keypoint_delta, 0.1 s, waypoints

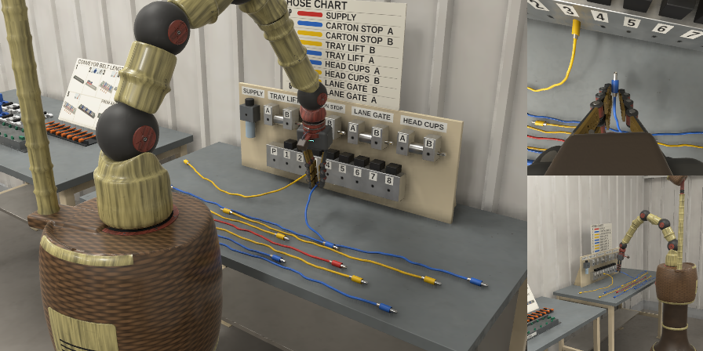R 146 695 1629, 8 98 16, 90 0 -44, 14. Base. Camera 805, -1 38 92, 100 2 0

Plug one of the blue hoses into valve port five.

R532513535518501493491501501 B501500500
